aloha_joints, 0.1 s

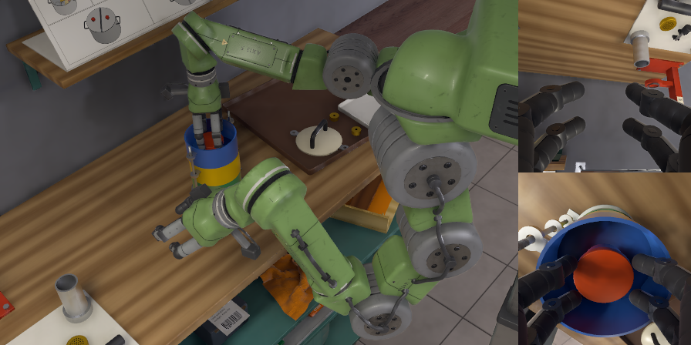R joints -20 35 49 21 132 132 -154, 621 -5 162, 0 0 -100, 59 -81 0, 47, tips 19 -31 147, 18 32 147, -18 31 147, -18 -31 147. L joints 39 -15 31 140 152 145 17, 421 322 276, 75 1 -67, -2 100 0, 35, tips 18 26 147, 18 -26 146, -18 -26 146, -18 26 146. Torso joints 746. Base. Camera -103 784 997, 45 -59 -67, -83 -56 -6
[0.675, -0.270, 0.541, 2.449, 2.647, 2.530, 0.293, 0.28, 0.018, 0.026, 0.147, 0.018, -0.026, 0.146, -0.018, -0.026, 0.146, -0.018, 0.026, 0.146, -0.343, 0.608, 0.849, 0.367, 2.300, 2.296, -2.692, 0.38, 0.019, -0.031, 0.147, 0.018, 0.032, 0.147, -0.018, 0.031, 0.147, -0.018, -0.031, 0.147, 0.746, 0.000, 0.000, 0.000]

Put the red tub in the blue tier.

[0.675, -0.270, 0.541, 2.449, 2.648, 2.529, 0.293, 0.29, 0.018, 0.026, 0.147, 0.018, -0.026, 0.147, -0.018, -0.026, 0.147, -0.018, 0.026, 0.147, -0.343, 0.608, 0.849, 0.366, 2.300, 2.296, -2.692, 0.44, 0.019, -0.036, 0.147, 0.018, 0.037, 0.147, -0.018, 0.036, 0.147, -0.018, -0.036, 0.147, 0.746, 0.000, 0.000, 0.000]
